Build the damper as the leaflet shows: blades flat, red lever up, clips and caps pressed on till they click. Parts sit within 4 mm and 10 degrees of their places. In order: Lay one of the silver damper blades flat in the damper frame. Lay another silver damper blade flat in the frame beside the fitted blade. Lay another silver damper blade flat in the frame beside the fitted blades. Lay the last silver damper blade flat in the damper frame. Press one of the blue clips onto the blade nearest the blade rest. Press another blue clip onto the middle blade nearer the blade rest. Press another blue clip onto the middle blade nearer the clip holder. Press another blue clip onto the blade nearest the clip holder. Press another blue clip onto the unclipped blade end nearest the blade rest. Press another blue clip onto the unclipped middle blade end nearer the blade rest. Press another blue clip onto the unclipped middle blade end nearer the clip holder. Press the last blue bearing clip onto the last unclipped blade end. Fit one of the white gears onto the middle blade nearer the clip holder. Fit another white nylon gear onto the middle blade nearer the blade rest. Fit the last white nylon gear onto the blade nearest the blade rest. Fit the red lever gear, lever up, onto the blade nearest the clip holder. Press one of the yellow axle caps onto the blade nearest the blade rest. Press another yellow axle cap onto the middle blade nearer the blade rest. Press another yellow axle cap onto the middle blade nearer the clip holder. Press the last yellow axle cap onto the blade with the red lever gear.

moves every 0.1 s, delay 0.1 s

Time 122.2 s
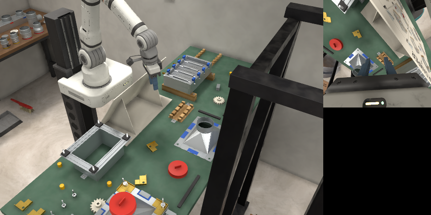C539 R492701524510599502469501595040e428601582

R485517448500512499500
R485518448500513499500
R484518448499513499500
R483517449499513498500
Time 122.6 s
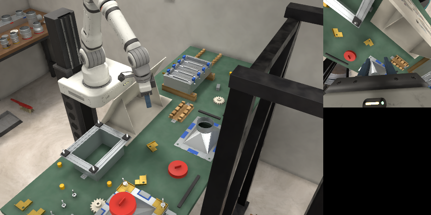C539 R486708501512599501488501599040e433606568

R483517449499514498500
R482517449499515498500
R481517450499515498500
R479517451499515498500
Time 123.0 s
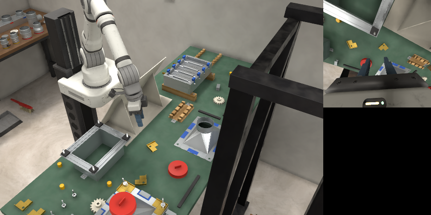C539 R479715479515599497509501600040e434612554

R478517451498515498500
R477517451498515498500
R475516452498516497500
R473516453497517497500
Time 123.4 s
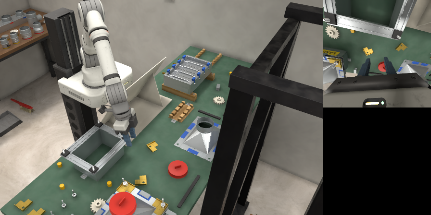C539 R470722458518598492532502595040e432620540

R472516454497518497500
R471516455496518496500
R470517455496518495500
R470518456496518495500
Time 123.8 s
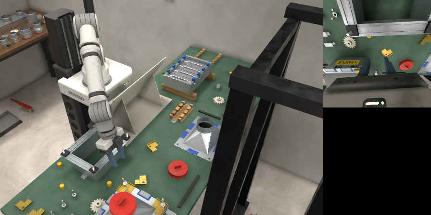C539 R459728440520597484553503585040e429627531

R471521457497517495500
R471523458497517495500
R473525462497516495500
R478528468497513496500
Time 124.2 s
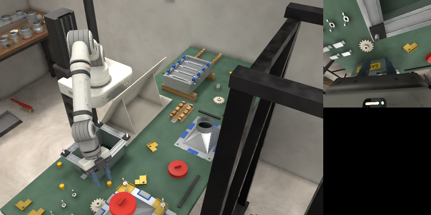C539 R445739420522594474575501566040e422642518

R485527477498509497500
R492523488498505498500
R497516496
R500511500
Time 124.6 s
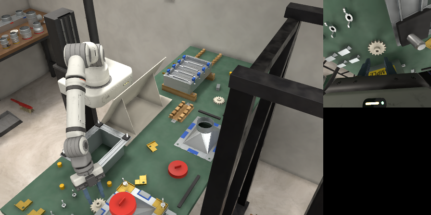C539 R441749413523593470581500559040e420650512

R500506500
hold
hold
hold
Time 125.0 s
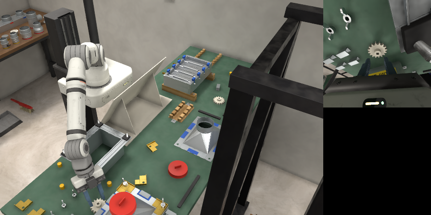C539 R441751413522593470581500559040e420651512

hold
hold
R506500498
R512500496
